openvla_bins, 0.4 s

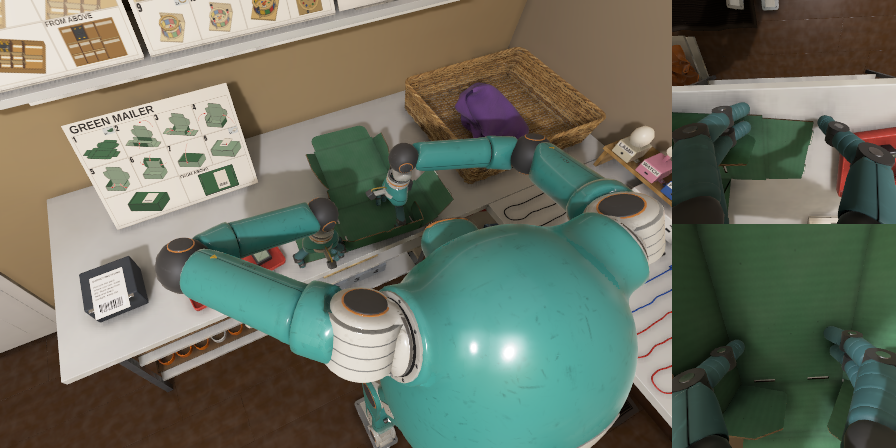R 155 -28 1131, -3 56 83, -34 -78 52, 92, tips 0 -53 145, 12 51 146, -12 61 146. L -45 93 1036, -6 48 87, -94 28 -22, 75, tips 0 47 145, 12 -45 147, -12 -46 146. Base. Camera 936, 2 -56 -83

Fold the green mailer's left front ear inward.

128 128 128 128 128 128 191 128 128 128 128 128 128 128 128 128 127 115 137 138 126 130 154 128 128 128 128 128 128 128 128 128 128 128 128
